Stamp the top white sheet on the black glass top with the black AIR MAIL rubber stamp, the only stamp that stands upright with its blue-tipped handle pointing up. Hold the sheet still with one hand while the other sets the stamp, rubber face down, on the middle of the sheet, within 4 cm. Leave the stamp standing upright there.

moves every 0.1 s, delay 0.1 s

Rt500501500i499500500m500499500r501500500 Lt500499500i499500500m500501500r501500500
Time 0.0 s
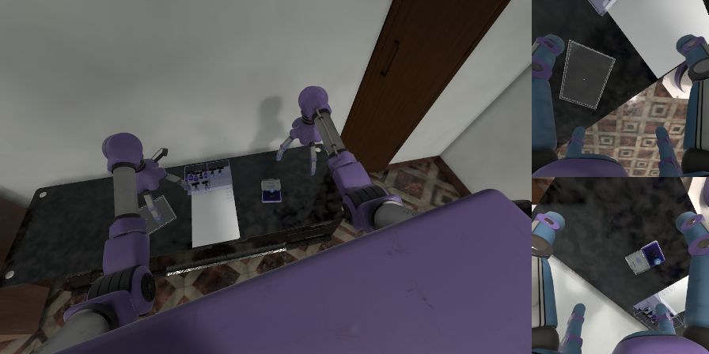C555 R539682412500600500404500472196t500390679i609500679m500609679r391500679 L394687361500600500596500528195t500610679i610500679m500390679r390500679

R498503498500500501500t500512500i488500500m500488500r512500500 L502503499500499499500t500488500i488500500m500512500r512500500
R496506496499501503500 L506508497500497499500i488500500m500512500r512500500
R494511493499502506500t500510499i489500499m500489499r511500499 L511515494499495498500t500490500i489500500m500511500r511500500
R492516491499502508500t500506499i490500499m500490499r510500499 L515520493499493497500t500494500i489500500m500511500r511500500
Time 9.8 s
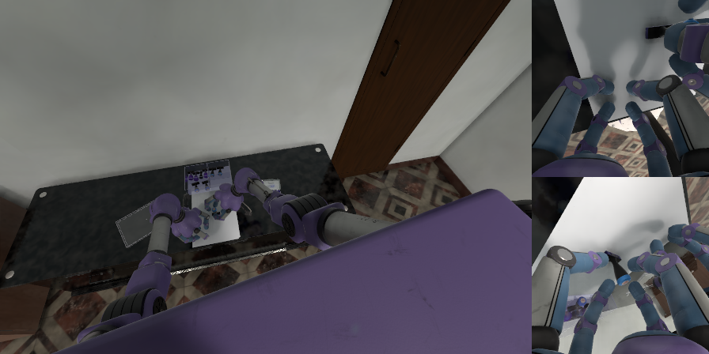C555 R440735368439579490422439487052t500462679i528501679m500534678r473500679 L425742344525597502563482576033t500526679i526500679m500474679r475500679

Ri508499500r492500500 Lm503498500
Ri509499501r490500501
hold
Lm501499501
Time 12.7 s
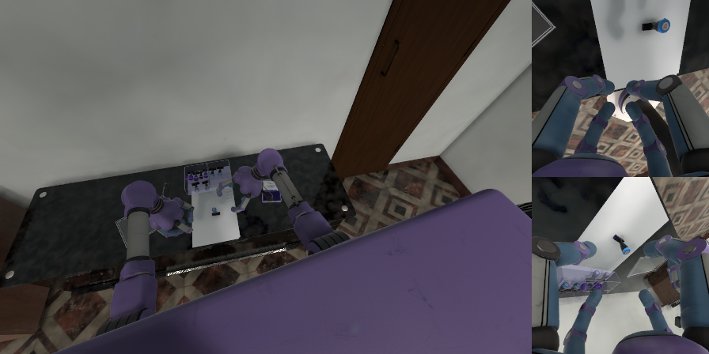C555 R463710372439579490422439487100t500440679i559500679m500559679r440500679 L415717341526597502562482576032t500526679i526500679m500474679r475500679

done
